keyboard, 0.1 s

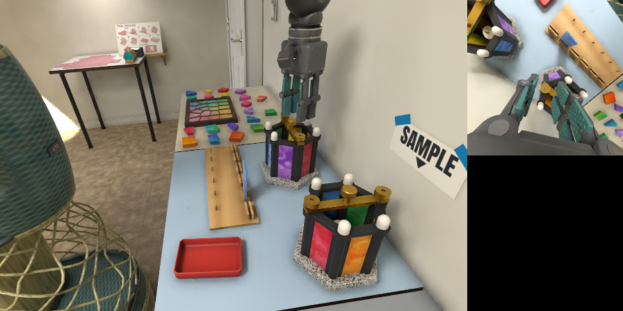R 136 240 567, 0 100 -1, -54 0 84, 36. Camera 480, -3 53 85, 100 5 0

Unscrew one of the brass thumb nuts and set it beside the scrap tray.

> d3 f1 w4 e1
